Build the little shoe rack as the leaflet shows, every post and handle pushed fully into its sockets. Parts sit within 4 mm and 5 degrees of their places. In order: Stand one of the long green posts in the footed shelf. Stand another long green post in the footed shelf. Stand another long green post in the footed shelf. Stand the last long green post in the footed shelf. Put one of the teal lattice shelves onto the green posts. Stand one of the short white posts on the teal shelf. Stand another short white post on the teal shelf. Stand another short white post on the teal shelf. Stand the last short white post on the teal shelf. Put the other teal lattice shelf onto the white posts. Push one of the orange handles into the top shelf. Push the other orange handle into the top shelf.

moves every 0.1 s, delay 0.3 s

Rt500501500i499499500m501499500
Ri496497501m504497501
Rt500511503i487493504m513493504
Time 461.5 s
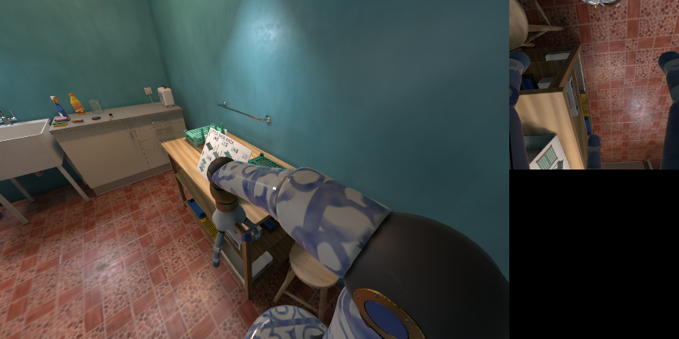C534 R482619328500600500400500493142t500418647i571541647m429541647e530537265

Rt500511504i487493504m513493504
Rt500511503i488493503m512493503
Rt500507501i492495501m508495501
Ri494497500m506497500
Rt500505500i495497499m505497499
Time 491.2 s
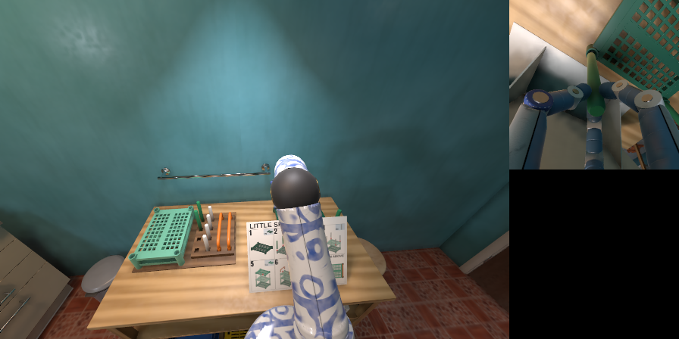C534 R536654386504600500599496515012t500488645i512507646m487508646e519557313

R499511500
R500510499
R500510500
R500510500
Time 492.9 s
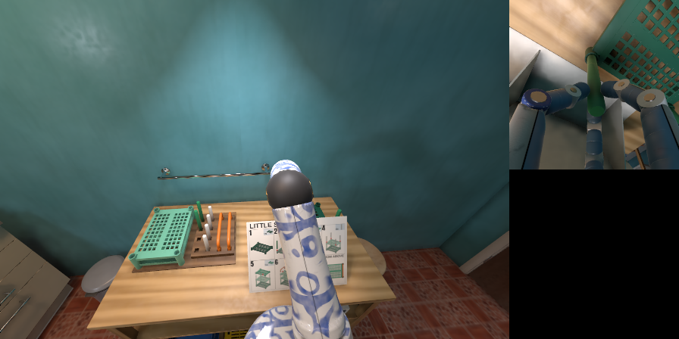C534 R536662386506600500599494515017t500485646i515509646m485509646e517560316

hold
Rt500497500
R500497500t500495500i503502500m496502500
R500487500t500495501i504502501
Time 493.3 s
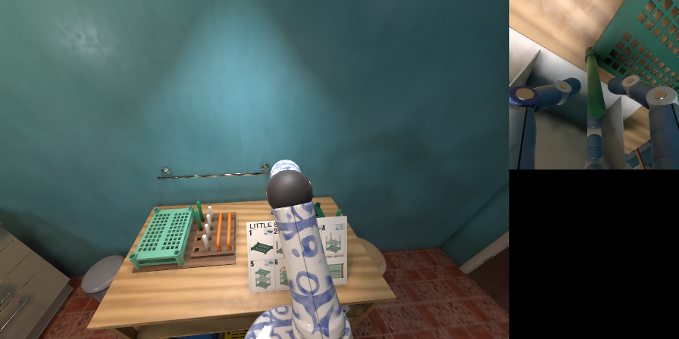C534 R536662386506600500599494515039t500473646i524514646m476514646e517560316

R499476500i503502500
R496467500
R491465500500498500500
R483471501501492499500
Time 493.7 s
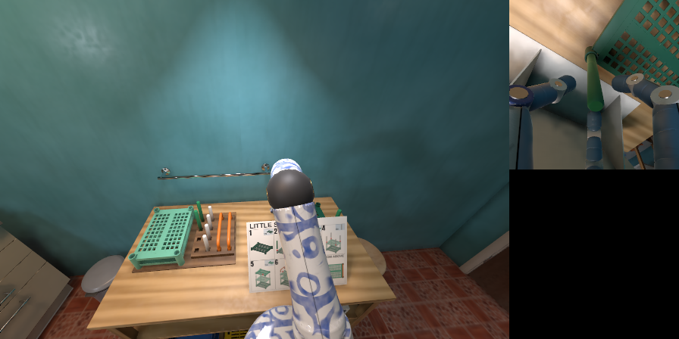C534 R535657387506600501599494515048t500468647i528516647m472516646e518558314

R475481502501486497500
R469491503502483496500
R464497502502482496500
R462501502502481497500
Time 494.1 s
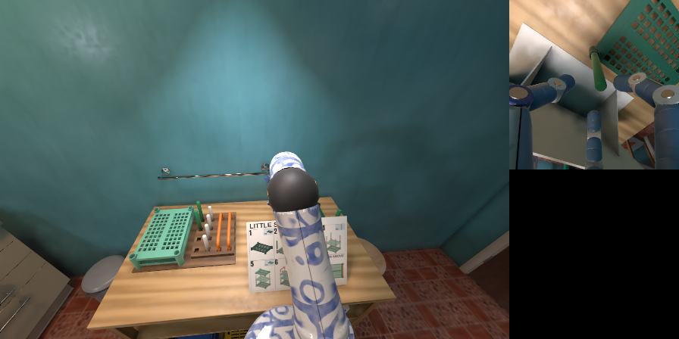C534 R529645387508600503596492526049t500467647i528516646m472516646e516555309

R461502502503481497500
R461503503503481497500
R461502502503481498500
R461502502504481498500
